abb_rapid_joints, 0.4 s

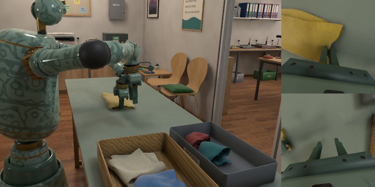R joints 126 59 -110 119 127 -98 88, 465 -265 142, 9 2 -100, -1 -100 -2, 43. L joints 97 3 -100 84 122 -115 116, 482 9 18, 2 26 -97, -6 -96 -26, 8. Torso joints 245. Base. Camera 148 -1268 469, 32 91 -28, 95 -32 2
T_ROB_R: MoveAbsJ [126.0,58.7,-110.1,118.6,127.0,-97.6,88.3], vmax, fine, tool0;
T_ROB_R: g_MoveTo 42.8;
T_ROB_L: MoveAbsJ [97.5,3.3,-100.0,83.6,121.7,-115.2,116.1], vmax, fine, tool0;
T_ROB_L: g_MoveTo 7.9;
Set_torso [245.3];
Set_base [0.0,0.0,0.0];

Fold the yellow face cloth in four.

T_ROB_R: MoveAbsJ [126.0,58.5,-110.1,118.6,127.1,-97.6,88.4], vmax, fine, tool0;
T_ROB_L: MoveAbsJ [97.3,5.6,-98.7,86.1,120.7,-113.8,115.4], vmax, fine, tool0;
T_ROB_L: g_MoveTo 6.6;
